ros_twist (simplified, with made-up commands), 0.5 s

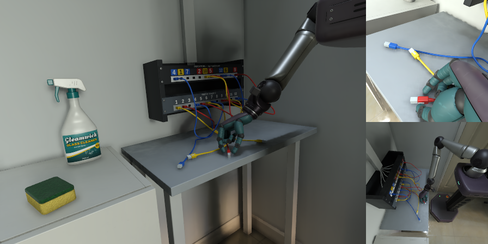R 393 131 800, -23 40 -89, 88 47 -1, 10, tips 15 29 124, 16 64 125, 6 43 74, -10 40 66, -22 39 60. Base. Camera -40 586 1031, 82 -53 -20, -56 -83 -8

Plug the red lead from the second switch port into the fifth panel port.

twist: {linear: {x: 0.000, y: 0.000, z: -0.007}, angular: {x: 0.00, y: 0.00, z: 0.00}}
gripper: {position: 0.000}
thumb: {thumb_x: 0.003, thumb_y: 0.023, thumb_z: -0.004}
index: {index_x: 0.003, index_y: -0.019, index_z: -0.004}
middle: {middle_x: 0.000, middle_y: 0.000, middle_z: -0.004}
ring: {ring_x: 0.002, ring_y: 0.002, ring_z: -0.004}
little: {little_x: 0.002, little_y: 0.000, little_z: -0.004}
cmd_vel: {linear: {x: 0.000, y: 0.000}, angular: {z: 0.000}}
